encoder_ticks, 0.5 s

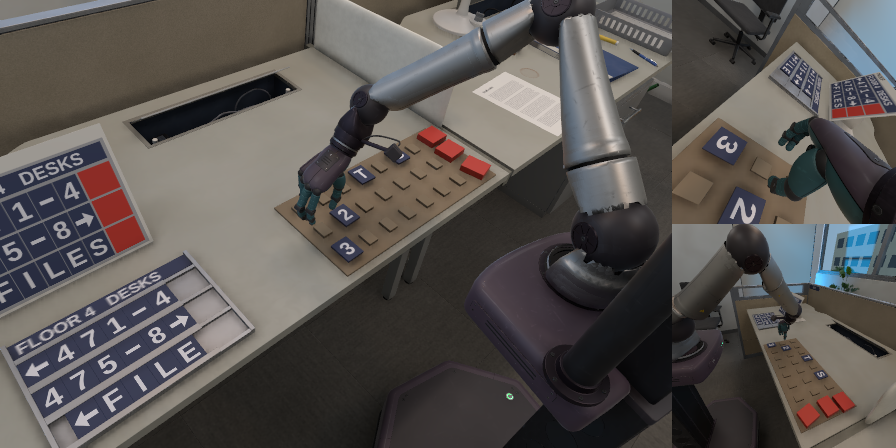R joints 12 54 43 95 7 38 -92, 471 258 69, 0 1 -100, -22 97 1, 48, tips 15 15 124, 24 78 126, 6 78 125, -10 40 66, -22 39 60. Torso joints 628. Base. Camera -141 657 794, 56 -41 -72, -49 -86 10
2183,2660,2537,3129,2122,2475,1002,48,15,15,124,24,78,126,6,78,125,-10,40,66,-22,39,60,628,0,0,2048

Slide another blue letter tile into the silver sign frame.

2323,2692,2510,3035,2101,2632,877,48,15,16,124,23,78,126,6,78,125,-10,40,66,-21,39,59,630,0,0,2048
